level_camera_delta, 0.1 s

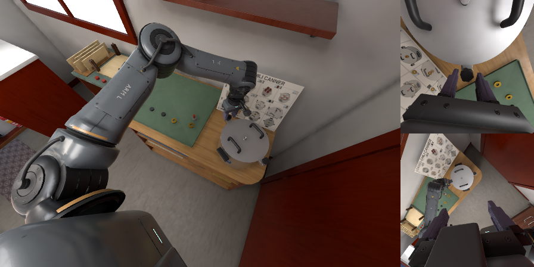R 220 45 126, 5 98 19, 41 16 -90, 94. L 157 600 413, 0 100 0, -94 0 -33, 40. Base. Head 47 63. Camera 790, 0 89 45, 100 0 0

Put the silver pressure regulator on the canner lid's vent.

R500500500 L480476510500485500500 B500500500
